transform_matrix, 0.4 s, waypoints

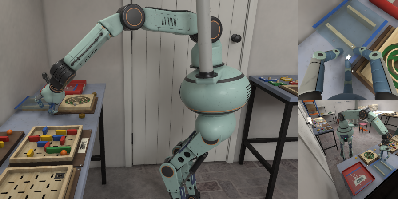R 544 464 31, 65 -19 -74, -59 -74 -33, 30, tips 0 -23 146, 20 11 147, -20 11 147. Base. Camera -327 1221 457, 41 -85 -34, -90 -44 2
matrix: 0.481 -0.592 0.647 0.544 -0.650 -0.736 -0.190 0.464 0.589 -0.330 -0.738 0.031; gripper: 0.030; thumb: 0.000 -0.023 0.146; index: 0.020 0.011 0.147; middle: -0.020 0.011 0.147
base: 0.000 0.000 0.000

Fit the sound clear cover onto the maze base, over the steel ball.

matrix: 0.447 -0.572 0.688 0.548 -0.644 -0.740 -0.197 0.453 0.621 -0.355 -0.699 0.034; gripper: 0.007; thumb: 0.000 -0.010 0.142; index: 0.004 0.003 0.139; middle: -0.004 0.002 0.139
